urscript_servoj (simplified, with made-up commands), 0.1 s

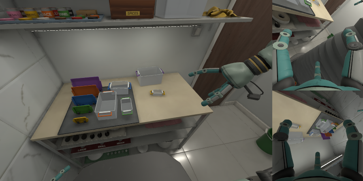R joints 15 110 -7 119 -65 70 90, 373 -351 354, 29 52 -80, -6 85 52, 142, tips 0 -82 147, 71 41 147, -71 41 147. L joints -58 26 31 138 -90 67 -117, 182 218 112, 52 -79 -32, -9 -43 90, 142, tips 0 82 147, 71 -41 147, -71 -41 147. Torso joints 455. Base. Camera 104 -15 638, 74 -12 -67, -17 -99 0
right: servoj([0.2629, 1.9133, -0.1267, 2.0716, -1.1332, 1.2234, 1.5647])
right: rq_move(0)
right: set_thumb([0.000, -0.082, 0.147])
right: set_index([0.071, 0.041, 0.147])
right: set_middle([-0.071, 0.041, 0.147])
left: servoj([-1.0065, 0.4502, 0.5380, 2.4049, -1.5647, 1.1656, -2.0490])
left: rq_move(0)
left: set_thumb([0.000, 0.082, 0.147])
left: set_index([0.071, -0.041, 0.147])
left: set_middle([-0.071, -0.041, 0.147])
set_torso([0.455])
set_base([0.000, 0.000, 0.0000])

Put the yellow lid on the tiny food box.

right: servoj([0.3877, 1.7778, -0.2841, 2.0683, -1.0040, 0.9872, 1.5892])
set_base([0.000, 0.000, -0.0002])
